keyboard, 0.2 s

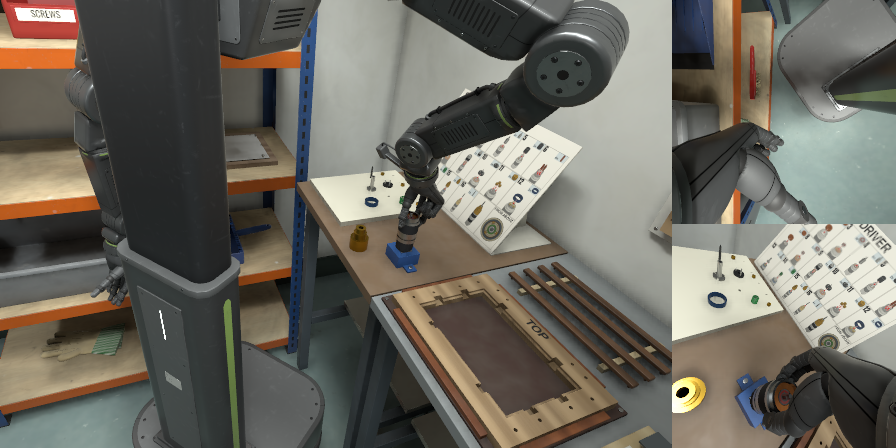R 202 474 752, -21 97 -15, 73 26 63, 37, tips 13 13 104, 20 62 106, 5 63 105, -8 36 47, -19 36 42. L -480 750 744, -36 58 -73, -12 -81 -58, 81, tips 13 10 103, 18 -89 104, 3 -90 105, -11 -90 102, -24 -88 86. Base. Camera 1375, 5 55 83, 100 -9 0

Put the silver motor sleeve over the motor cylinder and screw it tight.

R> s1 e23 x15
